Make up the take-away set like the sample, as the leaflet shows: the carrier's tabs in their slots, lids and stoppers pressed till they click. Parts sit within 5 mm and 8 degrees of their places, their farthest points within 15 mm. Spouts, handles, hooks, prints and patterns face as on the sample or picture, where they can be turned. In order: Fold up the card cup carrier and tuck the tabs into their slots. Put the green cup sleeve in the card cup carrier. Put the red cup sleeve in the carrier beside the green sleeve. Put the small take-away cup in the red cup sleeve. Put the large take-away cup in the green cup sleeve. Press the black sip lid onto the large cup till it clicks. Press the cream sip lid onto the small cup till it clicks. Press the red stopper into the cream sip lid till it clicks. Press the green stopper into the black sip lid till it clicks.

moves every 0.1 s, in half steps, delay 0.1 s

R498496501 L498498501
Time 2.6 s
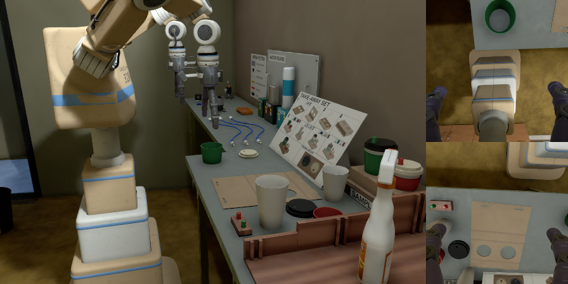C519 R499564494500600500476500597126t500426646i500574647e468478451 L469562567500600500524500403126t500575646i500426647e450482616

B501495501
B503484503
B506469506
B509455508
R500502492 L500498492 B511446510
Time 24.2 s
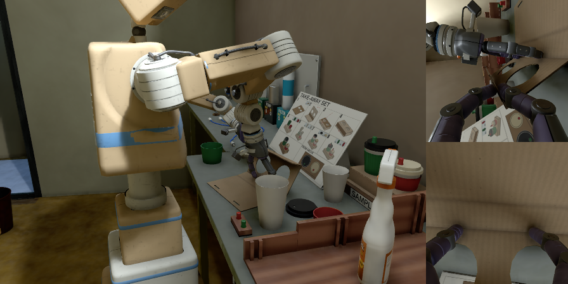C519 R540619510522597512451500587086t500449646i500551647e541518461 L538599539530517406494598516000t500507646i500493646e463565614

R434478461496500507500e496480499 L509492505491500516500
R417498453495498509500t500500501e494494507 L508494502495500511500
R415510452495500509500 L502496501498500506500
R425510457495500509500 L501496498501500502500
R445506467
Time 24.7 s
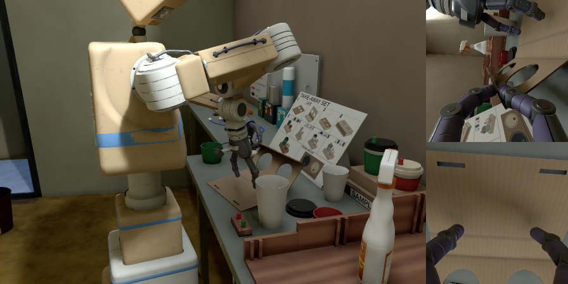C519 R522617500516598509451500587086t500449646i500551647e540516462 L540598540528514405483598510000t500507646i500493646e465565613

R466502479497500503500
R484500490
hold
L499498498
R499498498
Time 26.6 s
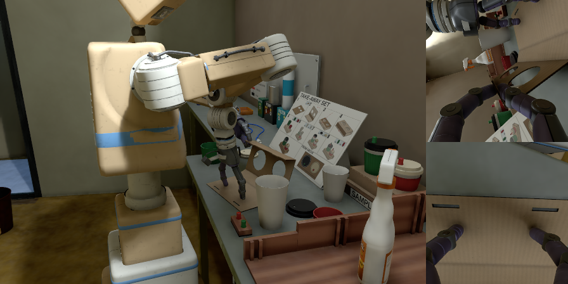C519 R516622498514599508452500588085t500448646i500550646e539521465 L528595534526520405524594526000t500507646i500493646e457562618

R499516496 L442490468519524460500e498476514
L440496467519524468500
R499514496i500501502 L442502468518524472500
R497504495i500502502 L451506472514520479500
R495490495 L466506480509514488500
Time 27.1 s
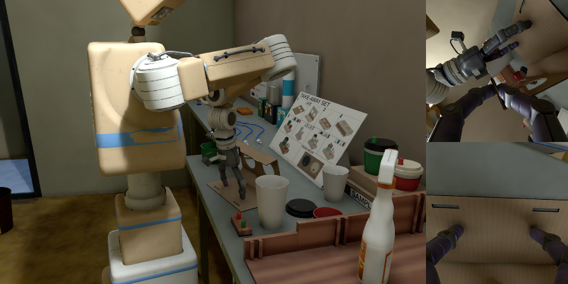C519 R516622497514599508452500588085t500449646i500551646e539521465 L515595526515528405554578531000t500506646i500493646e456558621

R491462494 L478504488506508493500
R489430493e491440494 L488500493
R486408492i500499500e490420485 L488504493
R486400492e490418475 L482512489
R497398495497500505500i500499499e495426457 L470526482503500497500
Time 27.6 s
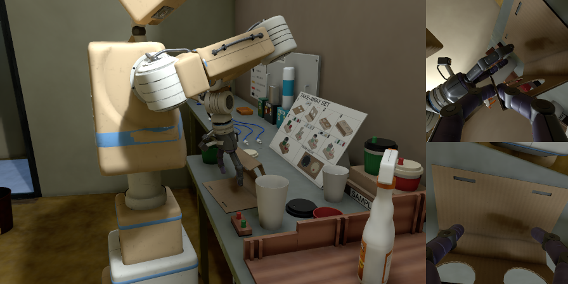C519 R514608496514599508452500588087t500449646i500552647e538511464 L511596524512529405557576531000t500506646i500492646e456558621

R515410504492500514500i500499499e502442447 L461540477505500495500
R538442519487500524500t500499499 L461552477505500495500
R554480529484500529500 L468554481503502495500
R560500531484500529500 L477546486503500495500
R555504527487500525500 L486530490503500497500
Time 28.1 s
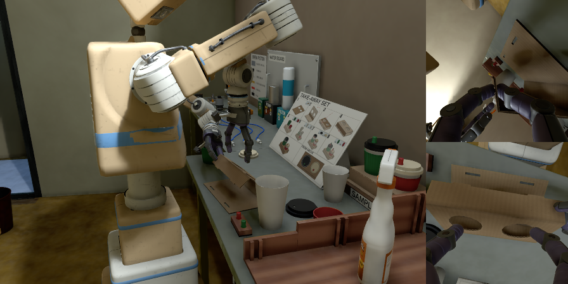C519 R523594501494600497453500588086t500448646i500551646e539502455 L502608520513531406561572533000t500505645i500492646e452564619

R537504516491500518500 L491514494
R522502510495500511500
hold
L499498498
hold
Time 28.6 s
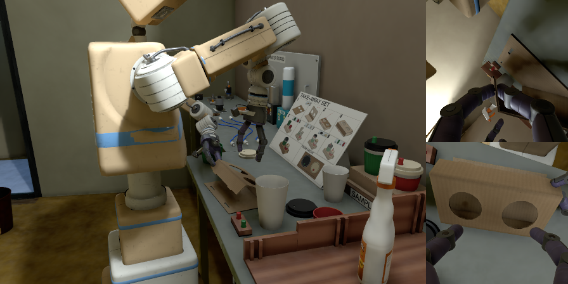C519 R528595504484598492453500588087t500448645i500551646e538504458 L501610519513532406561572533000t500505645i500492646e451565619

hold
R494508492500504500500
R487520486500508500500
R477542479500514500500
R471556476500516500500
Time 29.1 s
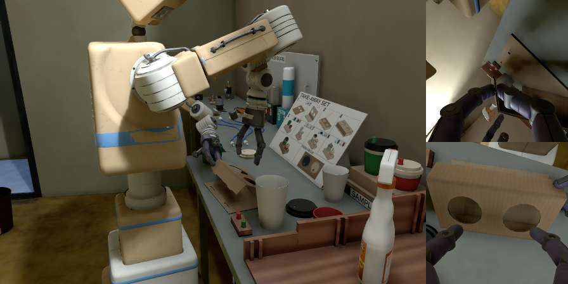C519 R526599502484598492457500590087t500448645i500551646e540508457 L501610519513532406561572533000t500505645i500492646e451565619

R471568476500514500500
R476572481500510500500
R483570487e506548508
R486566492e503544511
R487552494e501536511
